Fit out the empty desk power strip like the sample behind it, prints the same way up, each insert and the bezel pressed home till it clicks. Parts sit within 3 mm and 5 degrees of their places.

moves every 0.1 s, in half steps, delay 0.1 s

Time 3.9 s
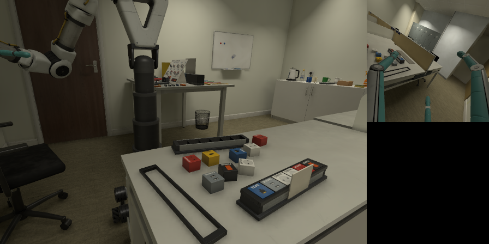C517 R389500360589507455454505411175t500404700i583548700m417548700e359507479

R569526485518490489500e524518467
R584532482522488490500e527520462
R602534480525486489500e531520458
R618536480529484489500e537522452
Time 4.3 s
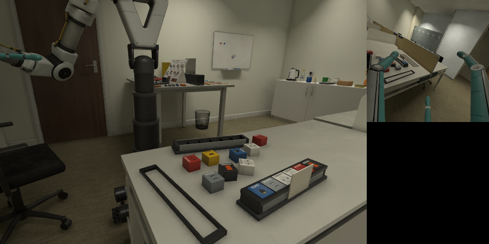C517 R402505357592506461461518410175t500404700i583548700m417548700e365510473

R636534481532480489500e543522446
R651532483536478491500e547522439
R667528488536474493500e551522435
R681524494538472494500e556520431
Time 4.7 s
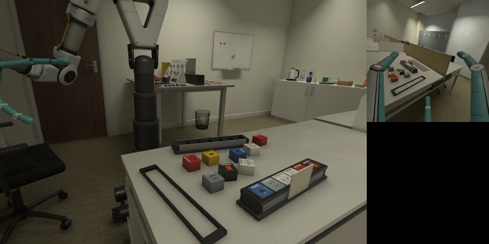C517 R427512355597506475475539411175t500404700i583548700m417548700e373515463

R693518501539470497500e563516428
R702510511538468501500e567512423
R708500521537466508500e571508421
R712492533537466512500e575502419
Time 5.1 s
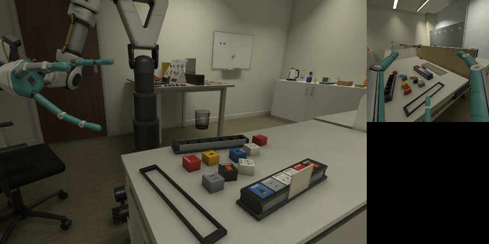C517 R462516356600508496492560420175t500404700i583548700m417548700e386517450

R712486544534466517500e578496418
R710482557531466523500
R703478569525466528500
R694476580522468534500e580476417
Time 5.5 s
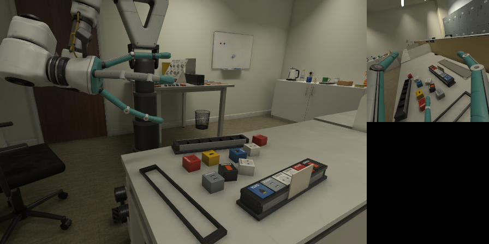C517 R501514366596517521501575434175t500404700i583548700m417548700e401516435

R680476588517472538500e579470419
R666480592511476541500e577464422
R651484594504480544500e578458425
R635490594499484546500e576452428
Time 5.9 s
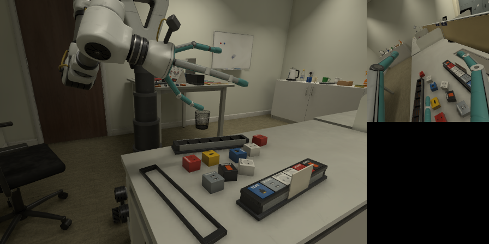C517 R532512382585536540493581442175t500404700i583548700m417548700e416510420

R617496593495488545500e572448431
R600502586488492544500e569444436
R585508577484496544500e566440441
R570512566478502543500e563438444
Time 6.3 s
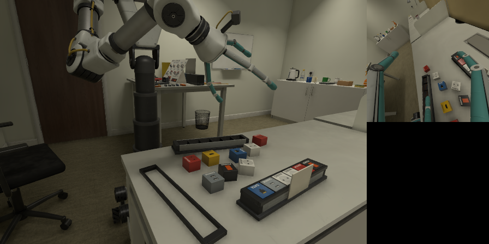C517 R552514398568559544475574438175t500404700i583548700m417548700e429500409

R557518556474506541500e557436450
R546520545473508535500e552438454
R535522532472510532500e549438459
R525522521470512529500e544440463
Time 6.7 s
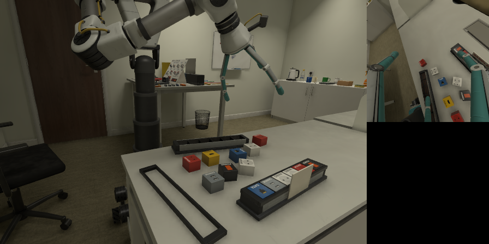C517 R561518407552580531457555429175t500404700i583548700m417548700e440489400

R521520512470512524500e539442469
R516518505470512520500e535444472
R511518497470512515500e530448476
R507516492471512513500e525452480
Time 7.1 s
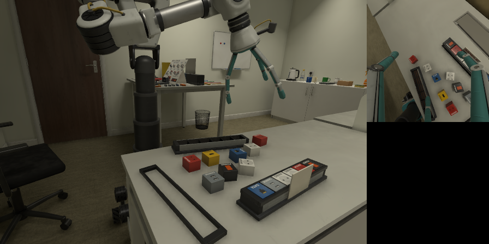C517 R564523407540591511444534424175t500404700i583548700m417548700e446478395

R504512489473510510500e522458483
R503508488477510508500e520462486
R501506487481508505500e514468487
R502504489485506505500e512474491
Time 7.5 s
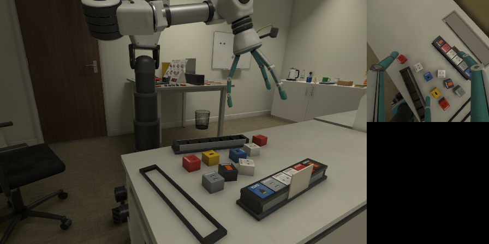C517 R564526404535593495438520424175t500404700i583548700m417548700e450473393

R501504491489504503500e508482493
R500502496492504502500e506488497
hold
hold
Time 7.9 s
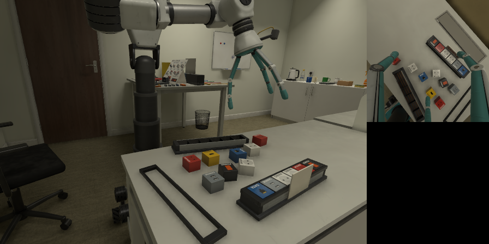C517 R564527401533594487435512425175t500404700i583548700m417548700e452469391

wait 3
R501496505
hold
R501496505
hold
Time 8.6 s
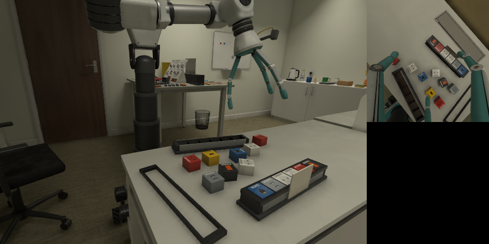C517 R564527401533593486435512425175t500404700i583548700m417548700e452469391

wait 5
R501496503e501504498
Re503510495
Re504516493
Re505518491
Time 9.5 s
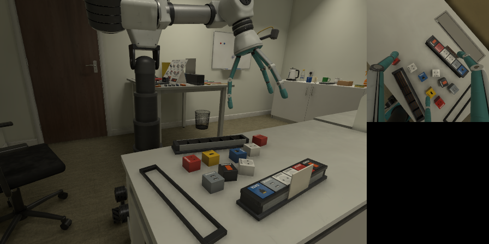C517 R564526401533593486435512425175t500404700i583548700m417548700e452470391

Re505522491
Re507524492
Re507524492
R501498503e507520492
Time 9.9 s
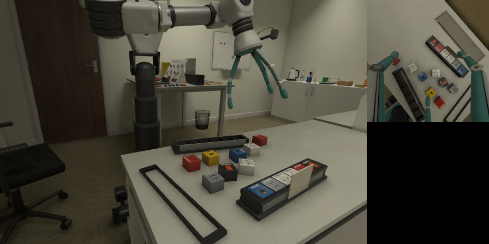C517 R564526401533593486435512425175t500404700i583548700m417548700e453474389

Re506518494
R502500504
hold
R501500503
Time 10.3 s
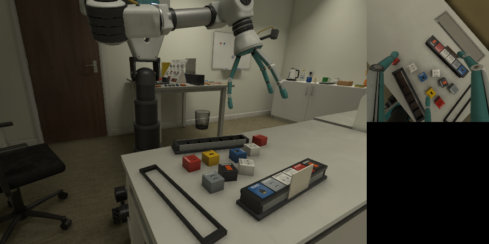C517 R564527401533593486435512425175t500404700i583548700m417548700e454477389

hold
hold
R492514491496490502500t500505500i496498500m504498500
R478532478492478507500t500510500i491495500m509495500
R461558459485462510500t500512500i490494500m510494500
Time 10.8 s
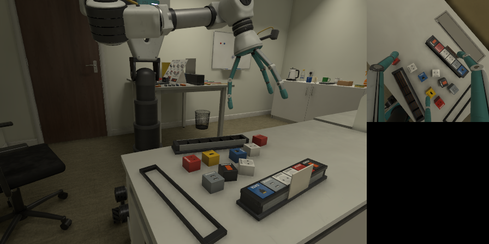C517 R564528400532594486437510423173t500407700i581547700m419547700e452477388

R449576445481450512500t500511500i491494500m509494500
R441588438478442515500t500511500i490495500m510495500
R439590434478440515500t500511500i490495500m510495500e441498475
R439590434478440517500t500511500i490495500m510495500
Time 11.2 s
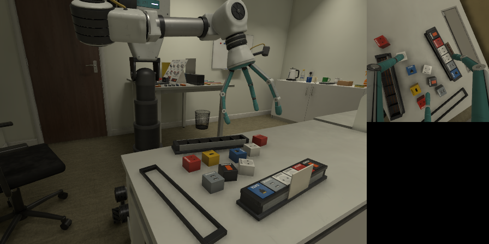C517 R554542390529594485464496407142t500423700i567539700m433539700e441478384

R440588435479440516500t500511500i491494500m509494500
R445582443482446515500t500511500i491494500m509494500
R452572451483452513500t500511500i490494500m510494500
R467550465488466509500t500510500i490494500m510494500
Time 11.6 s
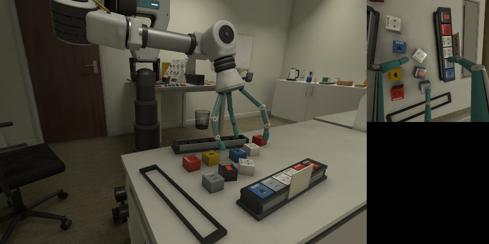C517 R543558378526595483500482402113t500438700i555532700m445532700e433478381

R480530479492478507500t500512499i485491499m515491499
R492514491t500501500i499500500m501500500
R497504498499496502500t500506500i493496500m507496500
Rt500498500i504503500m496502500
